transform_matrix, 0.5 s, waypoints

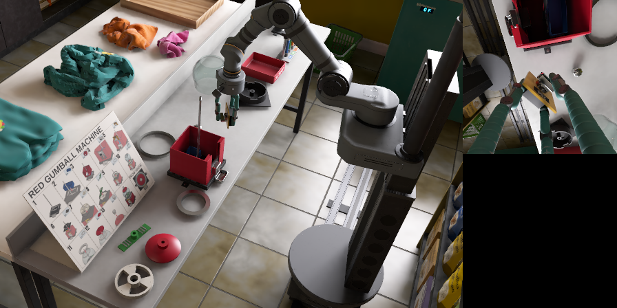R 574 -17 160, 0 0 -100, 92 39 0, 56. Base. Camera 270 1457 1362, 13 -72 -68, -96 -25 8
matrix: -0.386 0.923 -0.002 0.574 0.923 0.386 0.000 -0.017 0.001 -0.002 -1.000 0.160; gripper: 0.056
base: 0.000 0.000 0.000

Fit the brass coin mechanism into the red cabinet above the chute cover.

matrix: -0.876 0.483 -0.010 0.556 0.483 0.876 0.001 0.009 0.009 -0.004 -1.000 0.200; gripper: 0.046
